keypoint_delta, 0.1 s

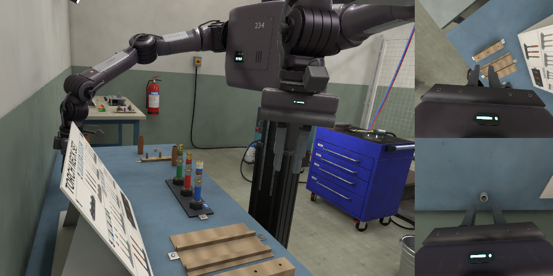R -446 374 857, -15 98 -9, 49 -1 -87, 35. L 145 148 435, 0 100 0, -98 0 21, 20. Base. Camera 434, 2 25 97, 100 -8 0

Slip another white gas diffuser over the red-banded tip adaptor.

R502523498499500502499501502 L500500500499500500499500500 B500500500
